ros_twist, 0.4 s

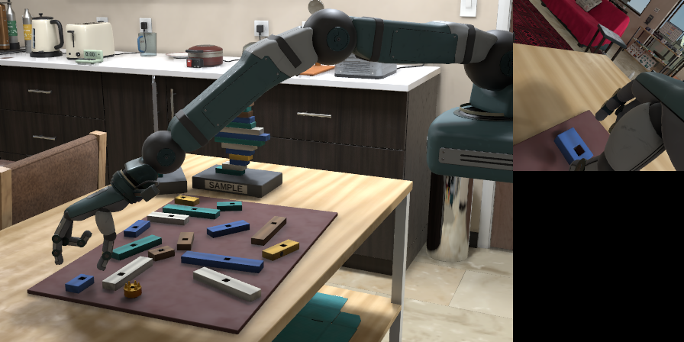R 651 531 56, 7 24 -97, 86 48 18, 37, tips 15 11 124, 15 83 125, 6 43 74. Base. Camera -113 1377 526, 43 -86 -27, -90 -44 -1

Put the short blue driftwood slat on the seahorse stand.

twist: {linear: {x: -0.005, y: 0.010, z: 0.000}, angular: {x: -0.76, y: -0.79, z: 1.01}}
gripper: {position: 0.038}
thumb: {thumb_x: 0.000, thumb_y: 0.000, thumb_z: 0.000}
index: {index_x: 0.000, index_y: 0.000, index_z: 0.000}
middle: {middle_x: 0.000, middle_y: 0.000, middle_z: 0.000}
cmd_vel: {linear: {x: 0.000, y: 0.000}, angular: {z: 0.000}}
